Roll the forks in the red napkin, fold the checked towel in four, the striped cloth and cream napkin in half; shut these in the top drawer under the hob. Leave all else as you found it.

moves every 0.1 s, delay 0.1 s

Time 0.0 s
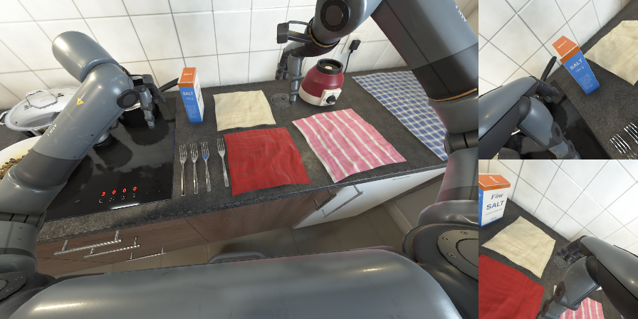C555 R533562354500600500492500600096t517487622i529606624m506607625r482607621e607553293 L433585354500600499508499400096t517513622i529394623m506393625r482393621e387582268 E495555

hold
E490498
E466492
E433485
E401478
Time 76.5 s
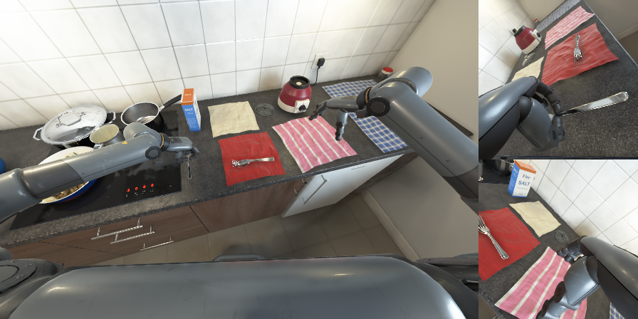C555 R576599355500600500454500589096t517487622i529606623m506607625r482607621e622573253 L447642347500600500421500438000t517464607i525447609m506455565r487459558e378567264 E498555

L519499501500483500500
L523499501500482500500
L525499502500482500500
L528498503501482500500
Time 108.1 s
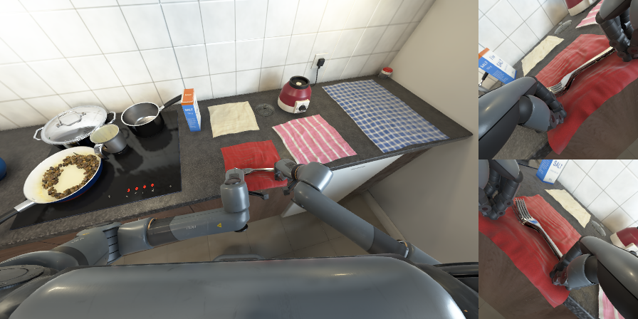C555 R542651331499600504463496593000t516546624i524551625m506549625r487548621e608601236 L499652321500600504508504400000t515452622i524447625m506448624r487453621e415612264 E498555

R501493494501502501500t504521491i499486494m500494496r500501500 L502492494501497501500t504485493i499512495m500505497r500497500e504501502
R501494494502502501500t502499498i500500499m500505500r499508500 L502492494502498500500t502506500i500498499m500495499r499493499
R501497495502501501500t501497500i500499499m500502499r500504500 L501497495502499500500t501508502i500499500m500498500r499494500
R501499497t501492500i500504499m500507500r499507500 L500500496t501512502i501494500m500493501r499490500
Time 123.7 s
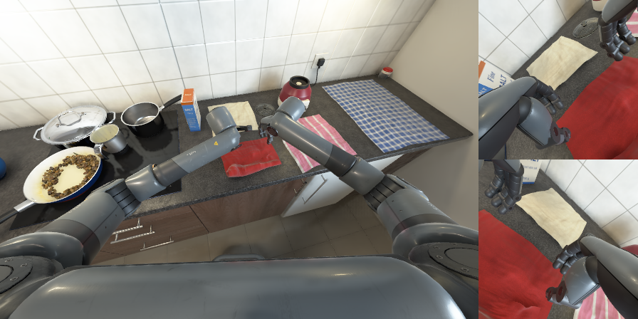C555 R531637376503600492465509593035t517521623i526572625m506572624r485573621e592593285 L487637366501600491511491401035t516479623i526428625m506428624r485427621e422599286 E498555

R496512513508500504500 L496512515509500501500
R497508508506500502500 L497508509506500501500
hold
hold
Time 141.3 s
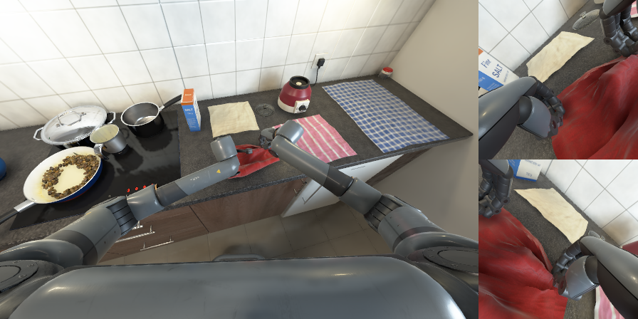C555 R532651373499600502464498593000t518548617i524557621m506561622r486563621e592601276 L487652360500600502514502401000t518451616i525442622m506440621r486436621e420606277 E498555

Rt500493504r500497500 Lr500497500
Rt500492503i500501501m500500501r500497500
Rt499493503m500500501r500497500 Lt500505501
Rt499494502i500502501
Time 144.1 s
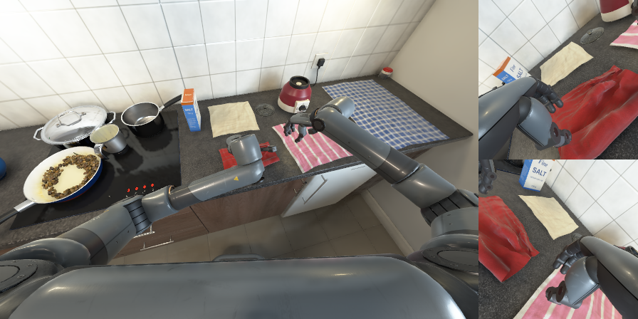C555 R560630371500600500443500582035t517521623i526572625m506573625r485573621e611584271 L501633346498600506530506405042t516483624i526424625m506423624r485423621e429608279 E498555

R529500494500493500500 L519500493501493500500
R519500496 L513499495
R507499499 L505500498500499500500
R500500500499500500500
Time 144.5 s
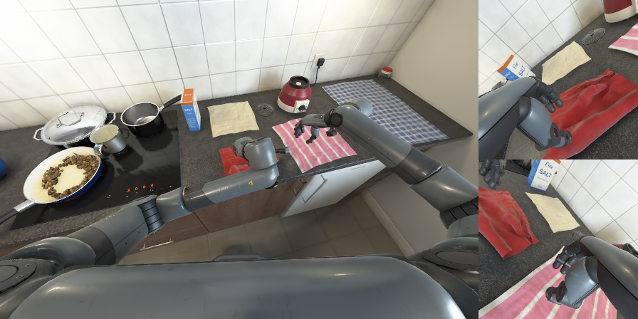C555 R570630369500600501436499577035t517521623i526572625m506573625r485573621e615580267 L507633343497600507537507407045t516484624i526423625m506423624r485423621e437609280 E498555

hold
hold
L507506501
L514512501499499500500i500499500m500499500r500499500
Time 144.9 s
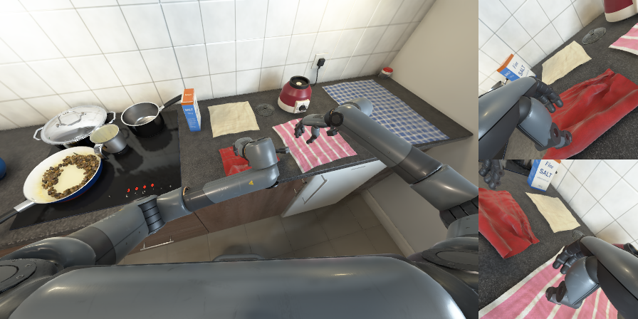C555 R570630369500600500436500577035t517521623i526572625m506573625r485573621e615580267 L508634344498600507537507407045t516484624i526423625m506423624r485423621e438609280 E498555

L516515502499498500500e513498503
L513515502
L509515501499499499500
L505515500499498499500
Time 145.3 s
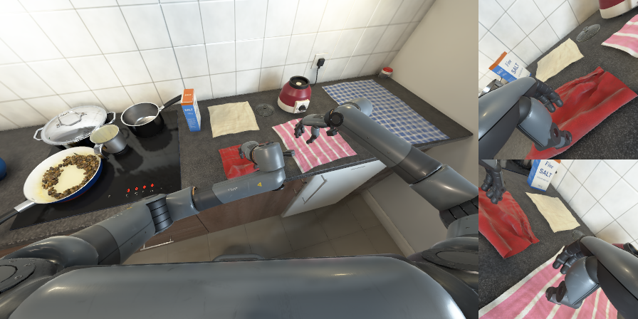C555 R570630369500600500436500577035t517521623i526572625m506573625r485573621e615580267 L513640344497600505539506408046t516484624i526422625m506422625r485422621e443608281 E498555

L502515500
L501516500
L500516500
L500514500
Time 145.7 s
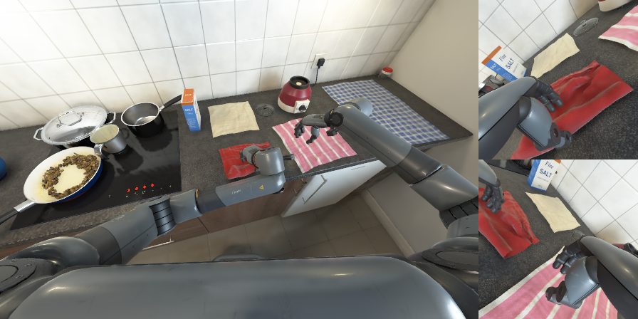C555 R570630369500600500436500577035t517521623i526572625m506573625r485573621e615580267 L515647344498600505540505409046t516484624i526422625m506422625r485422621e445609279 E498555

L499510500
L500507500
L500505500
L500503500
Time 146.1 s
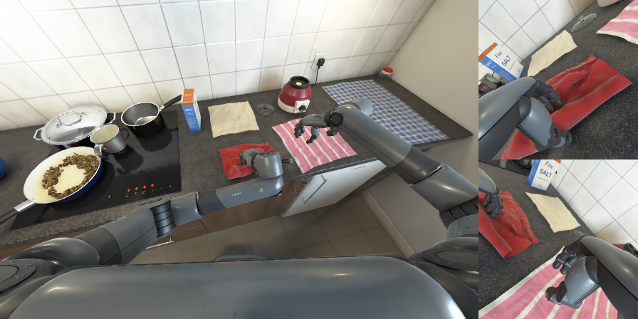C555 R570630369500600500436500577035t517521623i526572625m506573625r485573621e615580267 L515652344498600505540505409046t516484624i526422625m506422625r485422621e445610278 E498555

hold
Lt501500500
hold
hold
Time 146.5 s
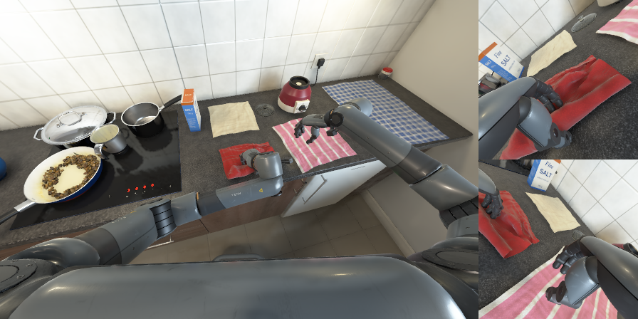C555 R570630369500600500436500577035t517521623i526572625m506573625r485573621e615580267 L515652345498600504540505409045t516484624i526422625m506422625r485422621e445610278 E498555

Lt501498500i500501500r500502500
Lt501492499i500505499m500502499
Lt501487498i499507499m500504499r500504500
Lt502482497i499509499m500505499
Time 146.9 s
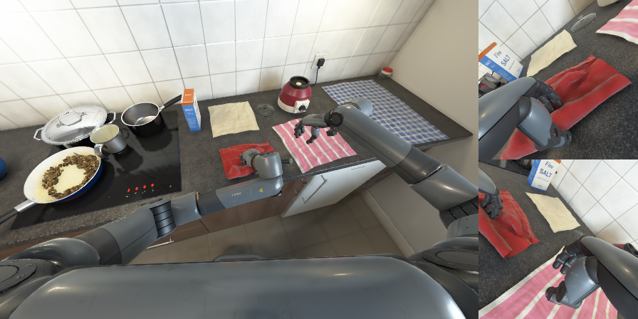C555 R570630369500600500436500577035t517521623i526572625m506573625r485573621e615580267 L515652344498600504540505409040t517481623i526425624m506423624r485424621e445610278 E498555

Lt501484497i499509499m500506500r501506500
Lt501490498m500505500r501506500
Lt500494499i500505499m500505500r501507500
Lt500500501i500502500m500504500r501506500
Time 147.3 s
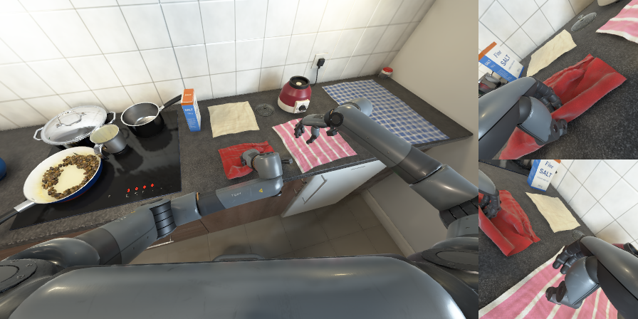C555 R570630369500600500436500577035t517521623i526572625m506573625r485573621e615580267 L515652344498600504540505409015t518464620i525435623m506430624r485430621e445610278 E498555

hold
Lt499503502i500500501r500504499
Lt500499500i500502500m500502500r500504499
Lt499500500
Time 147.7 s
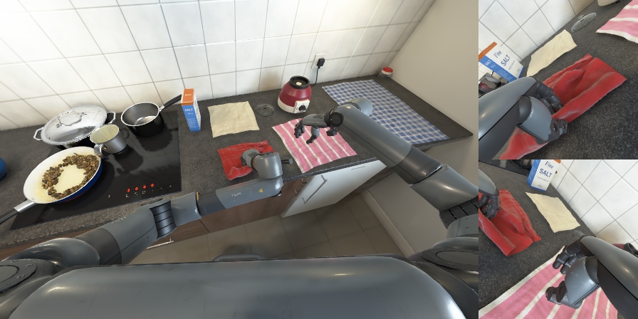C555 R570630369500600500436500577035t517521623i526572625m506573625r485573621e615580267 L515652344498600505540505409014t518466622i525436624m506433624r486435621e445610278 E498555

Lt500494498i500504499m500504499r500503500
Lt501492498i500505499
Lt501490497i500505499m500504500
Lt501490497i500505499m500503500r500503500
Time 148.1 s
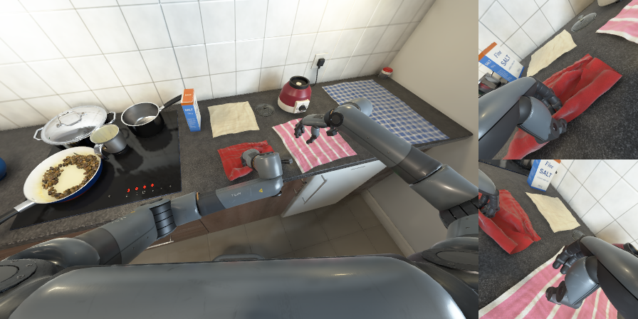C555 R570630369500600500436500577035t517521623i526572625m506573625r485573621e615580267 L515652344498600505540505409008t518463621i525439623m506437623r486437621e445610278 E498555

Lt501490497i499506499m500503500r500504500
Li499507498m500503499
Lt501489497i499508498r500504499
Lt500491497i499507498m500502500r500504499
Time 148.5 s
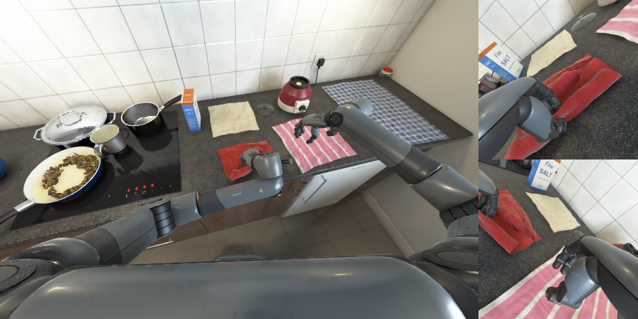C555 R570630369500600500436500577035t517521623i526572625m506573625r485573621e615580267 L515652344498600505540505409006t518462622i525439624m506439623r486438622e445610278 E498555

Lt500496499i500504499m500500501r500505499
Lm500501500
hold
Lt500496499i500503499
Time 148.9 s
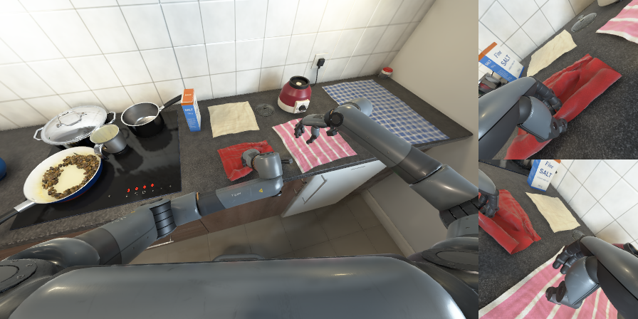C555 R570630369500600500436500577035t517521623i526572625m506573625r485573621e615580267 L515652344498600505540505409007t518463622i525440624m506440624r486440622e445610278 E498555

hold
hold
L499498500498500499500
L499496501495501497500
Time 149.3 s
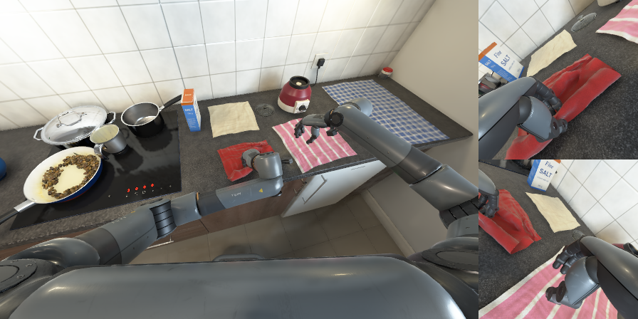C555 R570630369500600500436500577035t517521623i526572625m506573625r485573621e615580267 L515652344498600504540505409007t518464623i525440624m506440623r486441622e445610278 E498555

L499495502494501497500
L499495502493501497500t500494498i500504499
L500495503493501497500t500493498
L499494503494501497500e500496506
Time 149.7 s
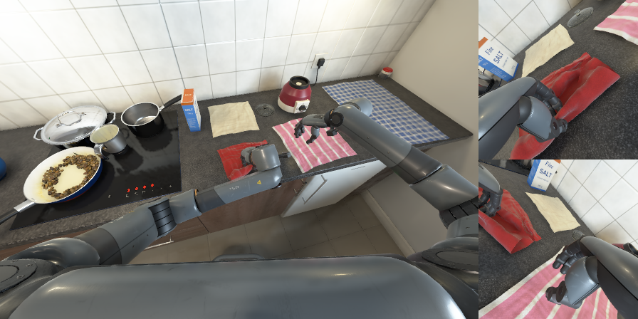C555 R570630369500600500436500577035t517521623i526572625m506573625r485573621e615580267 L514650345503600494539494408007t518464622i525440624m506440623r486441622e445610278 E498555

L499494503493501497500t500493498i500505499m500501500r500502499e499495507
L498494504491502497500t500491497i500506498e497493510
L498495504491503497500t501490497i499507498m500502500e495490514
L498494504491502497500t501488496i499508498m500503499r500502500e493487515
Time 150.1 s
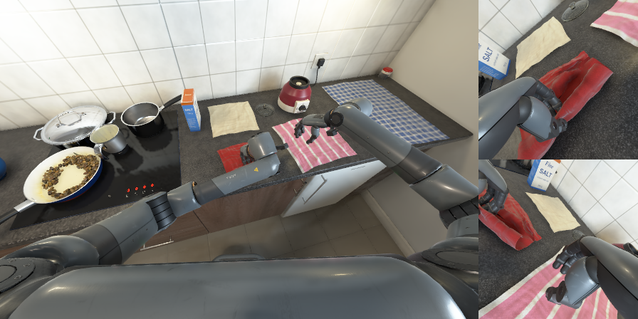C555 R570630369500600500436500577035t517521623i526572625m506573625r485573621e615580267 L514648346507598482536481409006t517463622i525440624m506440624r486442621e444607282 E498555

L499494504490502496500t501486495i499509497m500504499e494486515
L498495505490502496500r500503500e494486515
L498495505491502497500e494486515
L498494505491502497500e494485515
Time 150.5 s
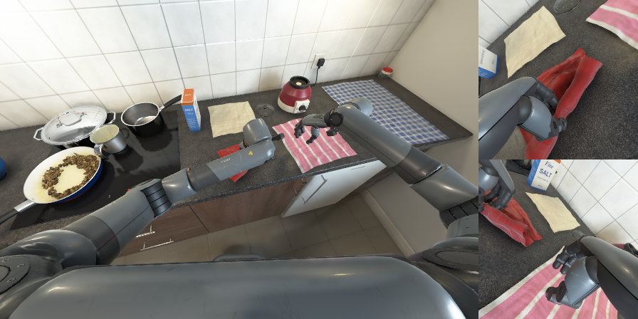C555 R570630369500600500436500577035t517521623i526572625m506573625r485573621e615580267 L513646348511594467531465412004t517461622i525442624m506440624r487443622e441600290 E498555

L498494505491502496500e495484514
L498494505491502496500m500505498e498488510
L499496503
hold
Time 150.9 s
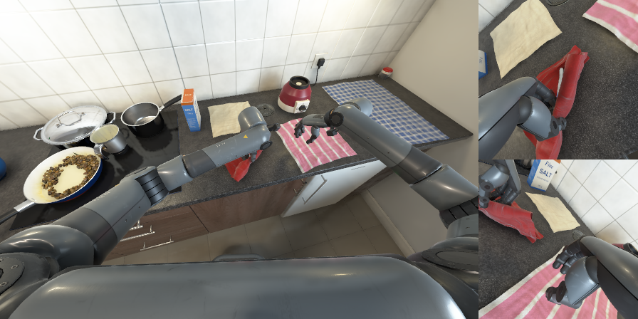C555 R570630369500600500436500577035t517521623i526572625m506573625r485573621e615579267 L513644349515588456527453416002t518460622i524443623m506439624r487444622e440595294 E498555

hold
L500499500500500500500
hold
hold
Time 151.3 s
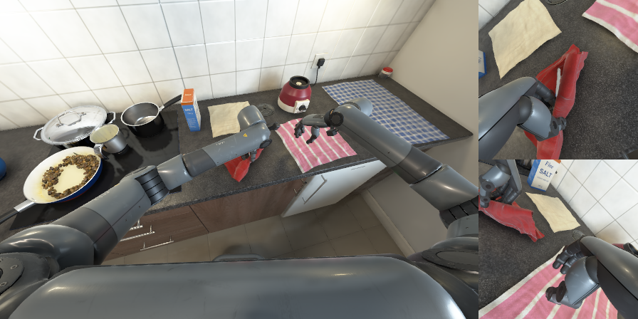C555 R570630369500600500436500577035t517521623i526572625m506573625r485573621e615580267 L513643349514588455527453416002t517460622i524443623m506439624r487444622e440595294 E498555

hold
hold
hold
L501500497501504500500
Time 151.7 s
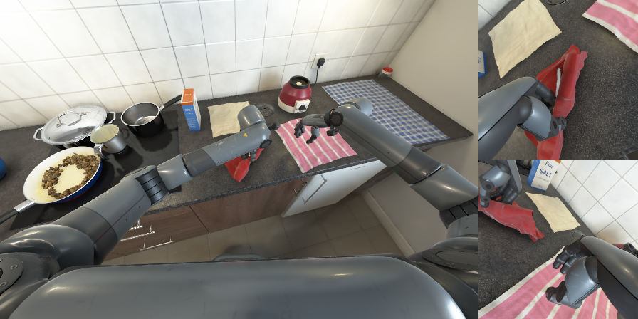C555 R570630369500600500436500577035t517521623i526572625m506573625r485573621e615580267 L513643349514588455527453416002t517460622i524443623m506439624r487444622e440595294 E498555

L502501495503507501500
L502502495504508501500
L501502495504508501500
L502502496504508500500
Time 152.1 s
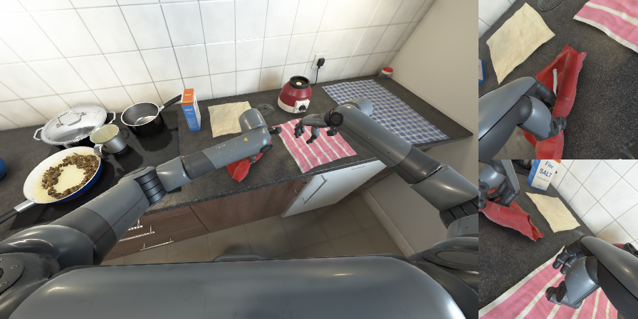C555 R570630369500600500436500577035t517521623i526572625m506573625r485573621e615580267 L514644348509590458519457412002t518460621i524443623m506439624r487444622e439596294 E498555

L502502496503509500500
L502502496503509501500
L502502496504508501500
L501502496504508500500
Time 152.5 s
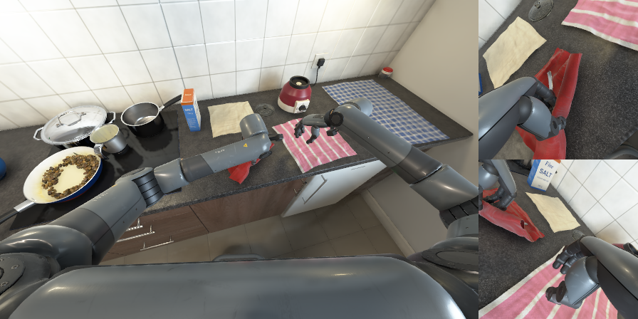C555 R570630369500600500436500577035t517521623i526572625m506573625r485573621e615580267 L514645346503593462507462408001t518459621i524443623m506440624r487444622e437596293 E498555

L501503496503508500500
L501503497504506500500
L501503497505504499500
L501503497506503499500
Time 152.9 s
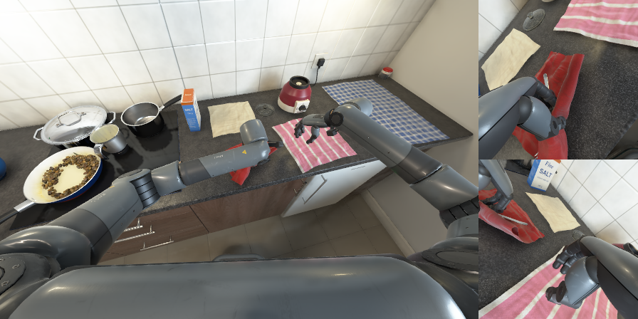C555 R570630369500600500436500577035t517521623i526572625m506573625r485573621e615580267 L515647345500595469497469405000t518459621i524443623m506441624r487444622e434597292 E498555

L501503497506504500500
L501503496506504499500
L501503497506504499500t500495498i500504499m500502499
L501504497505504499500t500499500i500501500m500501500
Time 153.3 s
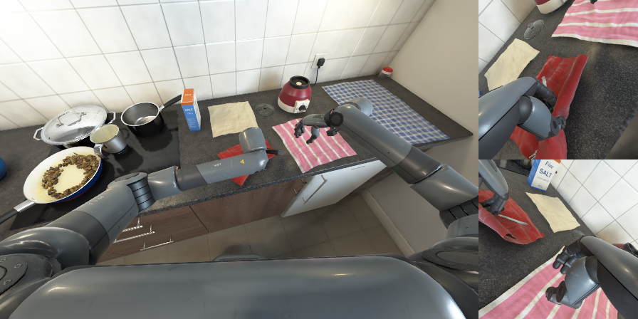C555 R570630369500600500436500577035t517521623i526572625m506573625r485573621e615580267 L515648344499597477492477403000t518459621i524443623m506442623r487444622e432598291 E498555

L501504497505503500500
L500504497506503500500t500499500
L500503498506504499500
L500504498506504499500t500497499i500503499r500501499
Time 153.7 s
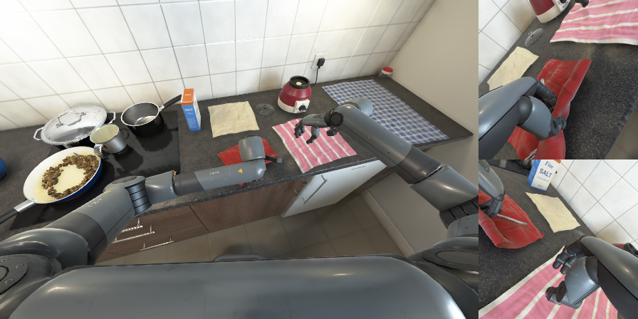C555 R570630369500600500436500577035t517521623i526572625m506573625r485573621e615580267 L516650343498599486486486402001t518460622i524443624m506442624r487445621e429599289 E498555

L500504498505504499500
L501502498503502500500e496498500
L501501499t500496499r500501500
Li500503499
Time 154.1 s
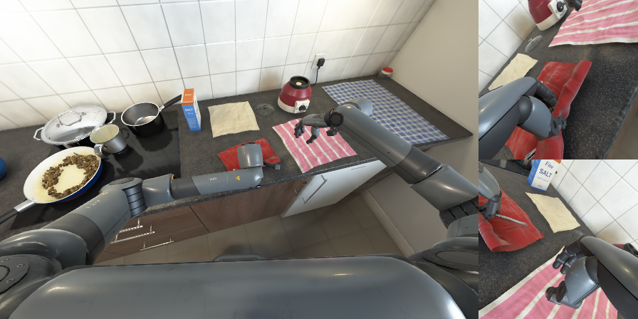C555 R570630369500600500436500577035t517521623i526572625m506573625r485573621e615580267 L516651343498600491482491402000t518460622i524443624m506442624r487445621e428599288 E498555

hold
Lm500501500
Lt500495499i500504499
hold
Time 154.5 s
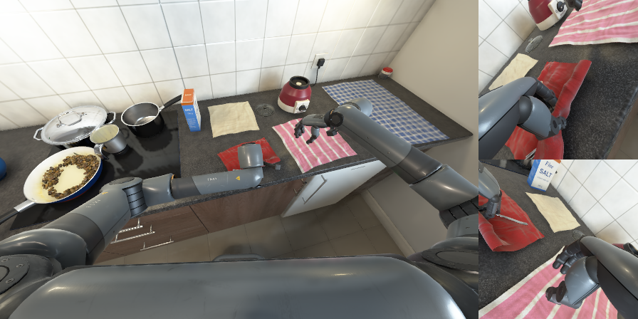C555 R570630369500600500436500577035t517521623i526572625m506573625r485573621e615580267 L516651343498600491482491402000t518459622i524443624m506443624r487445621e428599288 E498555

hold
Lt500501500i500499500m500496501r500496501
Lt499511501i501491501m500490501r499489501
Lt499517501i501487501m500487501r499485500
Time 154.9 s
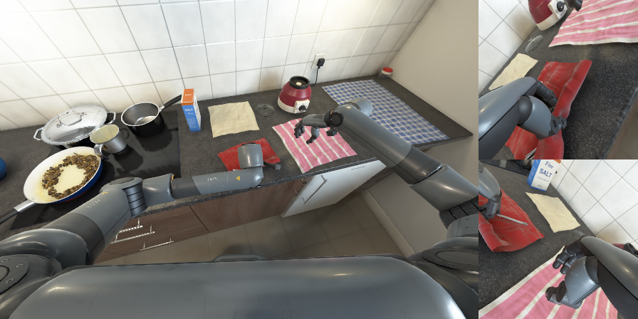C555 R570630369500600500436500577035t517521623i526572625m506573625r485573621e615580267 L516651343498600491482491402002t518460622i524442624m506441624r487444621e428599288 E498555

Lt499516501i501487500m500490500r499486500
Li501492500r499489500
Li500497500r499491500
Lr499492501
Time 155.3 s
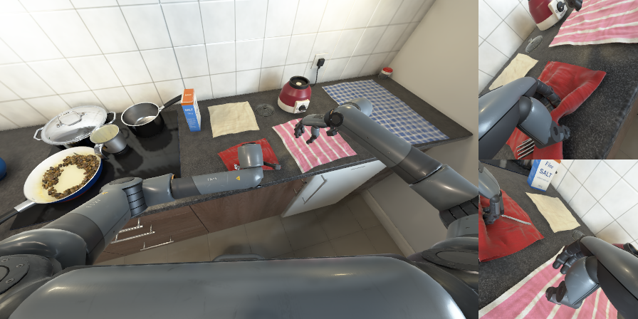C555 R570630369500600500436500577035t517521623i526572625m506573625r485573621e615580267 L516651343498600491482491402032t516477623i526428624m506429624r485431620e428599289 E498555

Li500501500
hold
hold
hold
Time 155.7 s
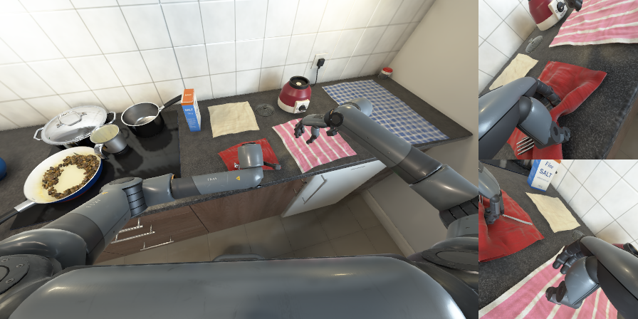C555 R570630369500600500436500577035t517521623i526572625m506573625r485573621e615580267 L516651343498600491483491402033t516478623i526428625m506429624r485427620e428599289 E498555

L500495500501500499500i500499500m500499500r500496501
L499489500t500502500m500498500r500495501
L499487500501500500500r500499500
L500486500502501500500i500498500m500498500r500501500
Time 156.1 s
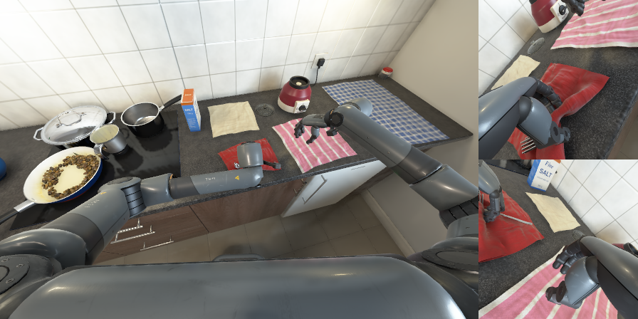C555 R570630369500600500436500577035t517521623i526572625m506573625r485573621e615580267 L516648343499600492483492402034t516479623i526428625m506428624r485423621e427599288 E498555

L500486499r500502500
L500487499502500500500t501502500i500498500m500498500r500501500
L501488500
L499489500501500499500
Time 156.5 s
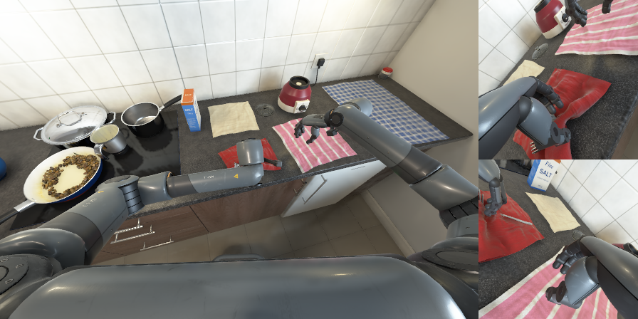C555 R570630369500600500436500577035t517521623i526572625m506573625r485573621e615580267 L516642343499600496482495402038t517480623i526426625m506426624r485425621e426598289 E498555

L493489497501501499500t500501500
L484489495501502500500
L477490493501503500500e475494494
L472490492501504500500e470493491
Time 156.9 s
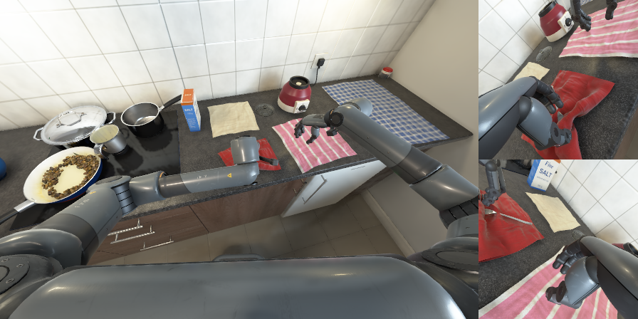C555 R570630369500600500436500577035t517521623i526572625m506573625r485573621e615580267 L511637341500600497480497402040t517481623i526425625m506425624r485425621e422597288 E498555

L467490490501504500500e466493487
L463491489501503500500e463491482
L459491488501503500500e460488478
L456491486500503500500e458484474
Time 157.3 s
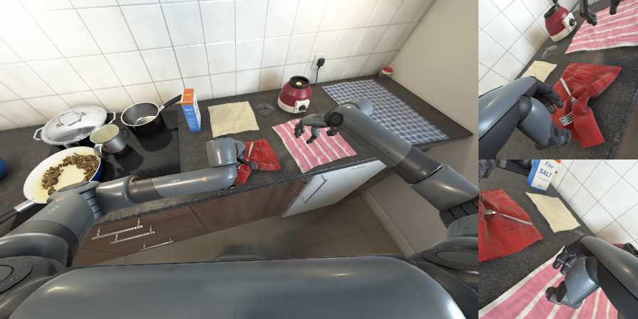C555 R570630369500600500436500577035t517521623i526572625m506573625r485573621e615580267 L496633337500600499475499403040t517482623i526425625m506425624r485425621e407594282 E498555

L453492486500503500500e458480470
L455492487501503500500e462476469
L473495491
L492499497
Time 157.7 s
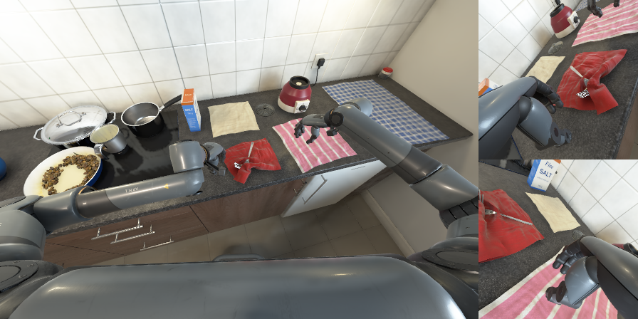C555 R570630369500600500436500577035t517521623i526572625m506573625r485573621e615580267 L477630331500600500470500404040t517482623i526425625m506425624r485425621e389585270 E498555

hold
hold
hold
hold
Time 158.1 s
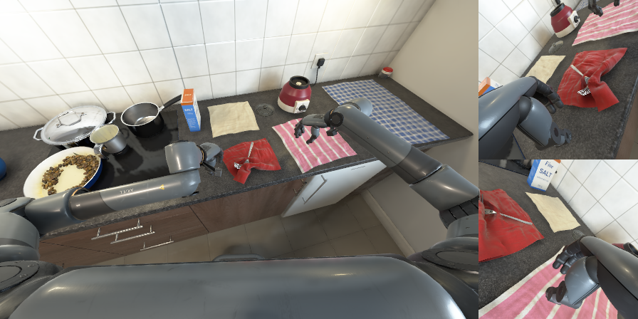C555 R570630369500600500436500577035t517521623i526572625m506573625r485573621e615580267 L477630331500600500470500404040t517482623i526425625m506425624r485425621e387584268 E498555

L498499499
hold
hold
hold
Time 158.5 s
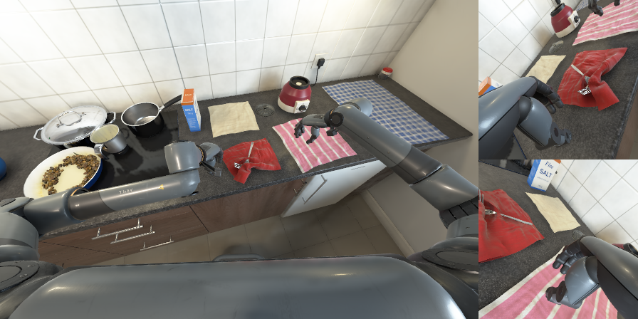C555 R570630369500600500436500577035t517521623i526572625m506573625r485573621e615580267 L476630331500600500470500404040t517482623i526425625m506425624r485425621e387583268 E498555

Rt500499500i500502500m500499500
Rt500492502i501510502m500492496r500495498
Rt500480502i502521502m500478480r501481487 L499500500
Rt500473500i502524500m500473460r502470467
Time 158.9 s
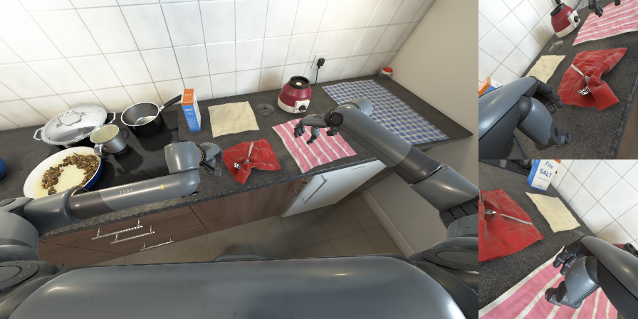C555 R570630369500600500436500577040t517516625i526579626m506567622r485570620e615580267 L476630331500600500470500404040t517482623i526425625m506425624r485425621e387584268 E498555

Rt500475497i502522497m500481461r501474454
Rr500488462
Rt500492498m500500489r500498479
Rm500500495
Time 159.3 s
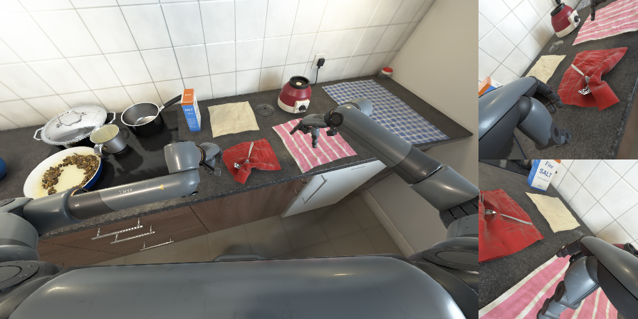C555 R570630369500600500436500577068t517489623i529603625m506543580r487540571e615580267 L476630331500600500470500404040t517482623i526425625m506425624r485425621e387583268 E498555

Rm500500496r500500497
R490501500500499500500t500502501i500498501m500500498 L499499498
R472502501500497500500t500510503i499491503m500500497r500500498 L497498495
R460503502500495500500t500504501i499496500m500500499r500499500 L496497493
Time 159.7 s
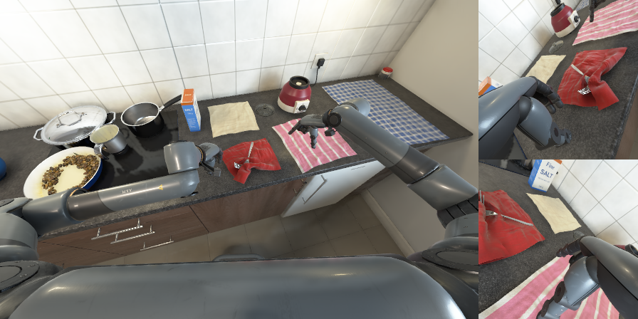C555 R567630369500600500436500577068t517488622i529602625m506544575r487540567e615580268 L476629331500600500470500404040t517482623i526425625m506425624r485425621e386583268 E498555

R457503502500495499500t500505501i500496501r500499500 L495497492
R458503502501496500500t500512502i499489501m500500499r500500498 L494497492
R460504502501496500500t500503500i500499499m500500501r500501500 L495497492
R463505501500495500500i500501499 L496496493
